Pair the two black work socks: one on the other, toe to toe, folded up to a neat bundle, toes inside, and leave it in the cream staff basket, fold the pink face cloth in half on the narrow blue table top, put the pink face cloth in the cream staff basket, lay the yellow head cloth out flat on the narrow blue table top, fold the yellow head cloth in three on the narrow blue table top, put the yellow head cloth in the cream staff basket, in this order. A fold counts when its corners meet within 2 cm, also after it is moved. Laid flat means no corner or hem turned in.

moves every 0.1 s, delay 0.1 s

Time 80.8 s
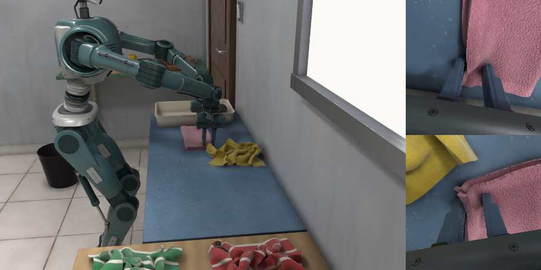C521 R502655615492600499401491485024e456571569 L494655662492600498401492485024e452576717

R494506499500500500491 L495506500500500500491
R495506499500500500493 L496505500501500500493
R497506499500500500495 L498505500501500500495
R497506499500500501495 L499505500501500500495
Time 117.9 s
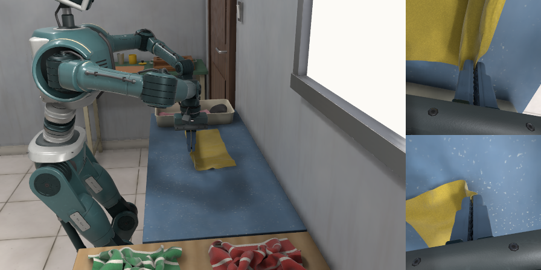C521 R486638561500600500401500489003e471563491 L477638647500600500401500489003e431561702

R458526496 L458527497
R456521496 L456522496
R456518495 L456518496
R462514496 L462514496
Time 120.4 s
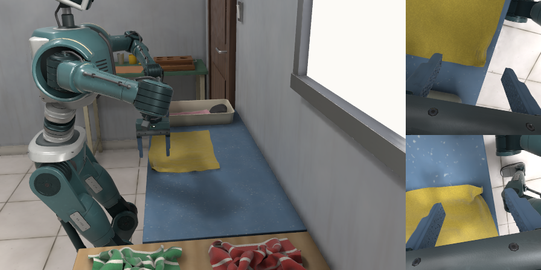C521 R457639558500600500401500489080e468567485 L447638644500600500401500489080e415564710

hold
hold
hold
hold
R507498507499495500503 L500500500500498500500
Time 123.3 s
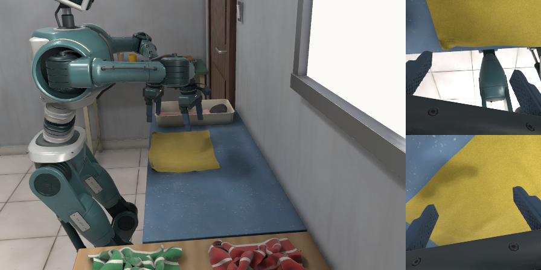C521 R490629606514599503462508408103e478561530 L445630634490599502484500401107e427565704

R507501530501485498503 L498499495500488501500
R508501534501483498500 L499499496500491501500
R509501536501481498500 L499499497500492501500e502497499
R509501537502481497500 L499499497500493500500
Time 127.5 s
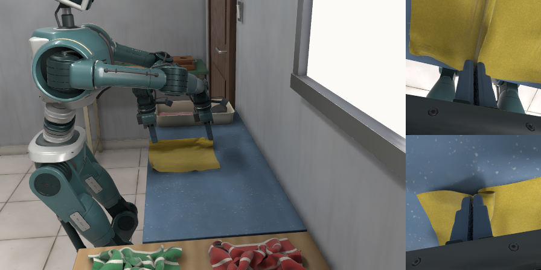C521 R506644608520598509512507401003e477568534 L450644600513599508512507401003e454582669

R505497449506499500500 L504499452505499501500
R505503452506499500500 L503504456505499501500
R504505459505499500500 L503506462504499500500e503502454
R502505475 L502505477
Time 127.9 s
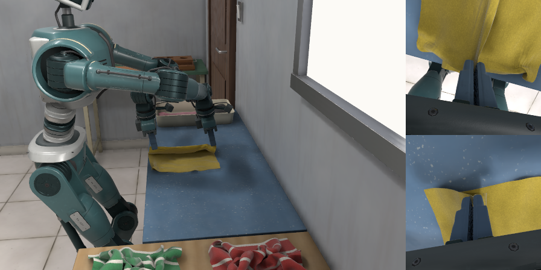C521 R508643587519597517514515402003e476567510 L452643580512598517513515402003e460585645

L501502492
hold
hold
hold
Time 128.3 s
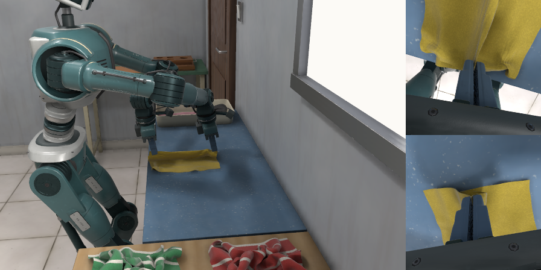C521 R508645581519596520514517402003e475567503 L453644575512598519513517402003e461585638

hold
R501503488503499501500 L501504488504500501500
R501506475507498501500 L501507475507499501500
R501510467509498501500 L501509468509499501500
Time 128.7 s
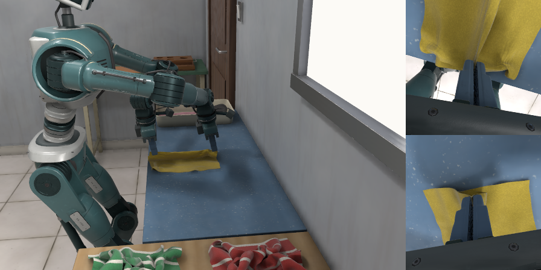C521 R509645580518596521514518403003e474567502 L453645573512597520513519403003e460585635

R501511468509498501500 L502511469509499501500
R501514474508499500500 L502514474508499500500
R501516479506499500510 L502515479506499500510
R501511485502499500500 L501511486501500500500
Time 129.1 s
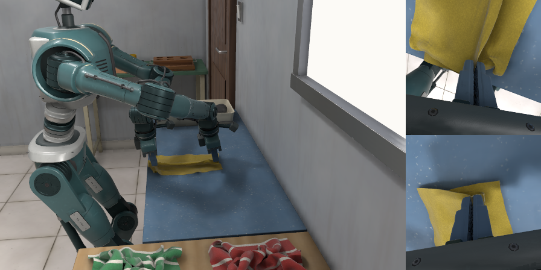C521 R509650567516593533517530406003e468571487 L454649561509594533514531406003e457587616

R502504491497501500527 L501504490496500500525
R501500492492502503500e506492507 L502500492492501499500
R501501491488502505500e510491514 L501501490488502499500
R501502489485502506500e512492519 L501502489486502498500
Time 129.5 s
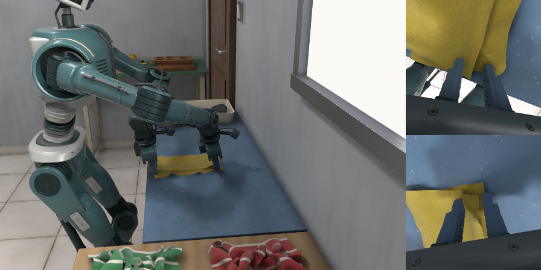C521 R510652562515594530516528405029e467571485 L454652555510595530514528405030e455588613

R501504489484502506500e512493521 L501503489485502498500
R501505491484501506500 L501505492485502499500
R501503494486501505500 L500504495486502499500
R499492498491501503500 L500492498e505496514
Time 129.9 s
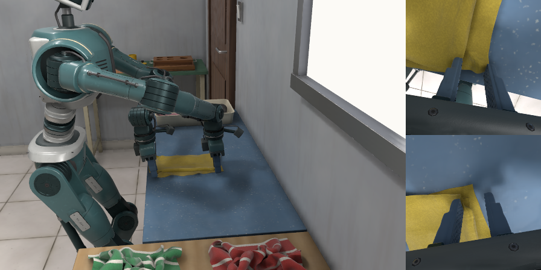C521 R510654557508599509512508401030e472568494 L455654551513599509512508401030e456590620

R498478502496500501515 L498478502497501500516
R493468512499500498500 L494468512499500502500
R486466522500500497535 L490466523500500504534
R480471532501500496500 L486470533500500505500
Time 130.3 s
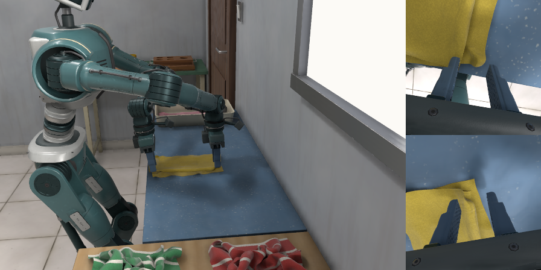C521 R509646558506600500511500401040e473564497 L453646552513599501511500401041e459588626

R477478537501500496538 L483477538500500505536
R475482540500500496500 L482482540500500506500e503495538
R476483539500500495533 L483484539500500506532e501494537
R479485534500500496500 L485486534500500505500
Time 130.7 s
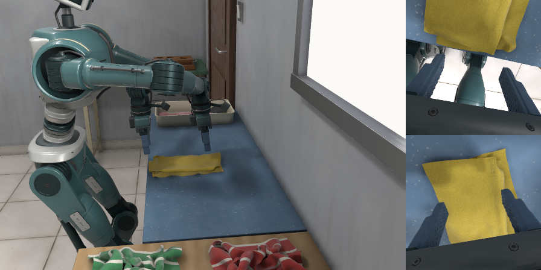C521 R500636573512599501511500401076e476558504 L447635567506600500511499401077e461585640

R483488526501500497500 L488489527500500504500
R491494515 L493494516501500503500
R497498505
R500500500
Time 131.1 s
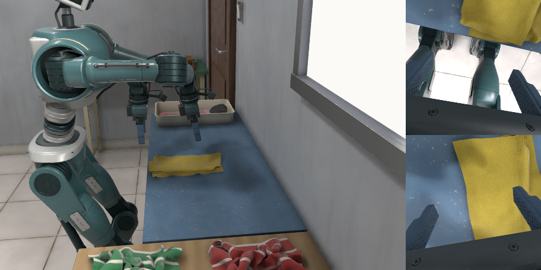C521 R492631584517598502511500401100e477556512 L442631579500600500511500401100e460584651

hold
R501501499500500500488 L501501498500500500487
R506505490 L508506491500500498500
R511511479500500501476 L516511481500500496474
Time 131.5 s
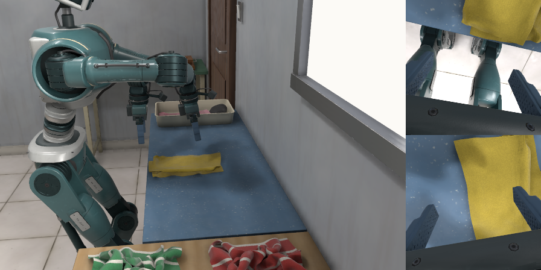C521 R492631584517598502511500401096e477556512 L442631579500600500510500401098e460584651

R515515470 L523515474500500495500
R516517467500500501476 L526516471501500495476
R517518467500500501500 L526517471501500494500
R517517468500500502482 L525517472500500494482
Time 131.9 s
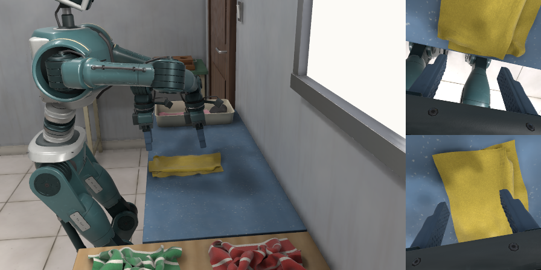C521 R498636573516599502511500401063e475558503 L450636569506600501511500401063e461585642

R514515471 L523515475500500495500
R511512476 L519511479500500496500
R507506486 L511506487
R503502496
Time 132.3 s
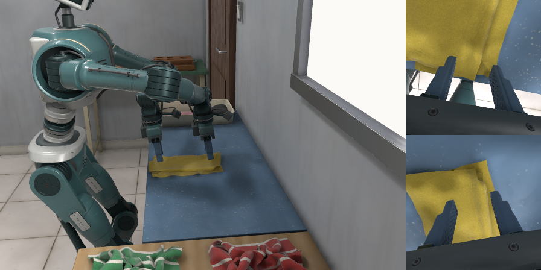C521 R504643561514599502511500401045e473561495 L460643559513599502511501401045e460586632

hold
hold
L500500500
hold
R501503499500500500483 L502504500500500499483
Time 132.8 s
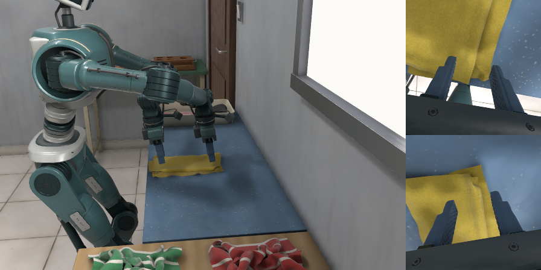C521 R505643560514599502511500401045e472562494 L461643557513599502511500401045e460586631

R505509498 L506509500
R507515498 L508515500
R506519498 L508519500e498504500
R504520499 L506520500
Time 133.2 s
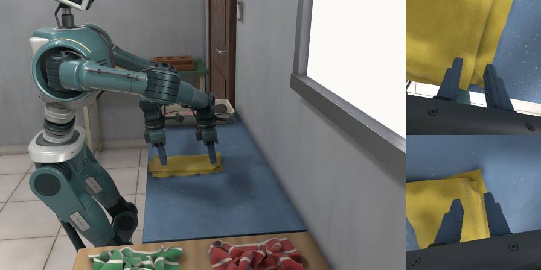C521 R507647560514599502511500401028e473564495 L463647557514599502511500401028e460587631

R502518499 L503517500
R501512501 L500512501
R500506503 L500506503
R500501504500500500492 L500502504500500500492
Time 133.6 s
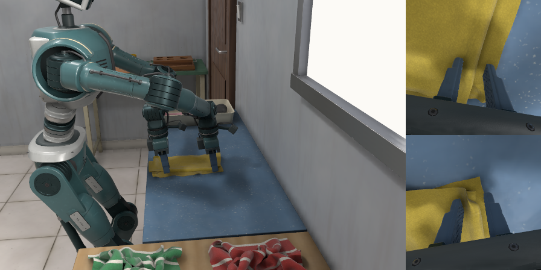C521 R508654560514599502511500401028e473567497 L464654558514599502511500401028e459589631

R500500504 L500500504
R499499505500500500490 L500500505500500500485
R499500505500500500490 L500499505
R499500504500500500492 L499499504500500500493
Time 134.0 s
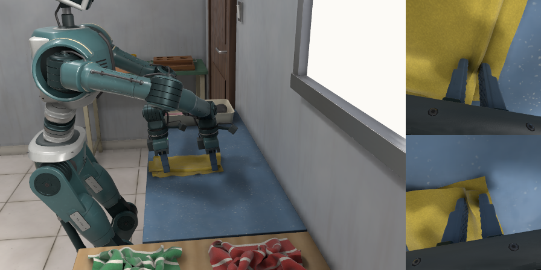C521 R508654561514599502511500401016e473568498 L464654559514599502511500401013e459589633

R500499502500500500495 L499499502500500500493
hold
L500500500500500500495
hold
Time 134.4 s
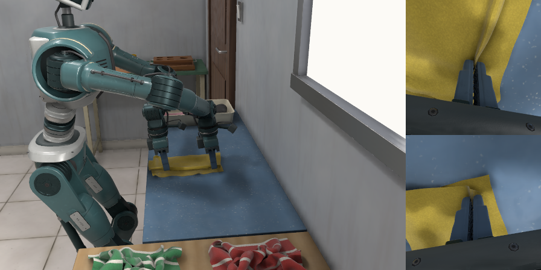C521 R508654562514599502511500401003e474568499 L464654560514599502511500401003e459589634

hold
hold
hold
hold
R500492506 L500493504
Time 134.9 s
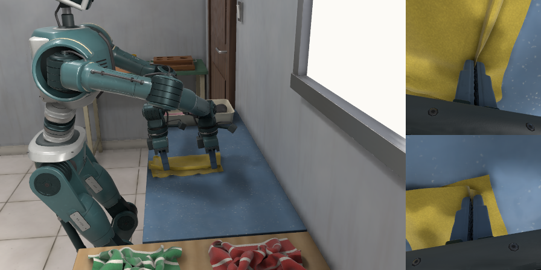C521 R508654562514599502511500401003e474568499 L464654560514599502511500401002e459589634

R499484513 L500484509
R499476519e505486511 L499477514
R499474522e506485515 L499474516
R499473524 L499473518
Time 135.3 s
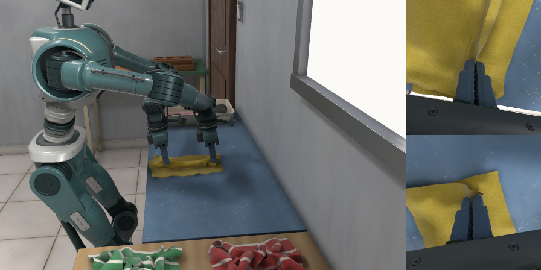C521 R507648567514599502511500401003e475565502 L464648564514599501511500401002e460587638

R498474524 L499473518500500501500
R499476521 L499477516e504485515
R499481518 L499482513e503487512
R499490511 L499490507
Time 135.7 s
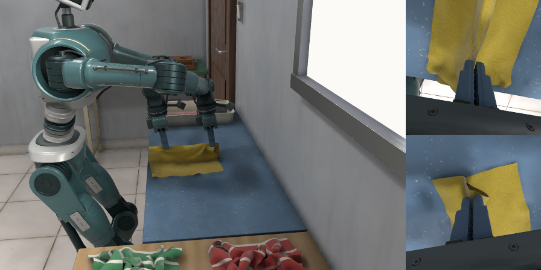C521 R507637577514599502511500401003e477560508 L463637571514599501511500401002e461581645

L499496502
R500500500
hold
hold
